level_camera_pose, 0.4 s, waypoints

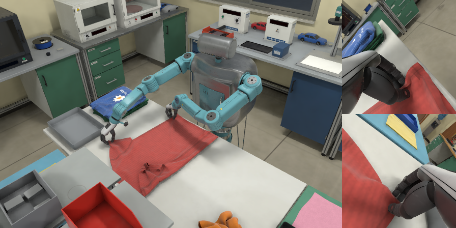R -436 1188 1313, 0 100 0, -88 0 -47, 15, tips 15 31 125, 21 62 125, 4 60 125. L -42 1187 1546, 0 100 -1, 72 0 -70, 11, tips 15 -32 125, 21 -58 126, 4 -58 126. Base. Camera 1204, -3 60 80, 100 4 0
R391797578500600500412500453015t500500500i500500500m500500500 L489797637500600499572500430011t500500500i500500500m500500500 B500500500

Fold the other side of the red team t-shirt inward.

R391798579500600501412500453001t500507500i500493500m500492500 L490798636500600500572500430000t500491499i500511498m500509499
